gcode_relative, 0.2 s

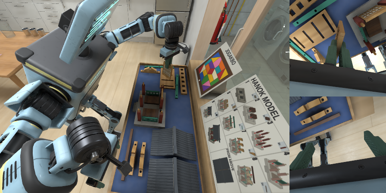R 402 -363 1030, 0 0 -100, -1 -100 0, 110. L 506 221 1024, 0 0 -100, -59 -81 0, 7. Base. Camera 549 -438 1506, -18 62 -76, 96 27 -1

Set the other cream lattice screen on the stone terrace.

T2 G91 G1 X3.1 Y-38.1 Z13.0 A0.3 B0.1 C-7.8 S0.0
